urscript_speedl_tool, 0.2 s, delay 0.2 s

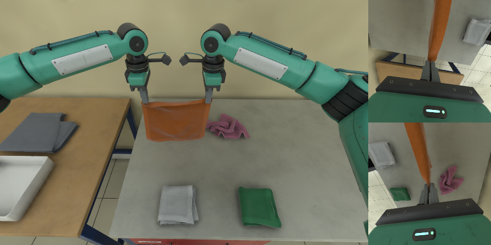R 89 379 487, 0 100 0, -1 0 100, 4. L -143 376 483, 0 100 0, 0 0 -100, 3. Base. Head 0 46. Camera 1483, 0 72 69, 100 0 0

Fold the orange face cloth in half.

speedl(in_tool([0.000, 0.002, 0.001, 0.00, 0.00, 0.00]), a=5) # right
rq_move(250) # right
speedl(in_tool([-0.001, -0.002, -0.001, 0.00, 0.00, 0.00]), a=5) # left
rq_move(253) # left
set_base([0.000, 0.000, 0.00])
set_head([0.00, 0.00])
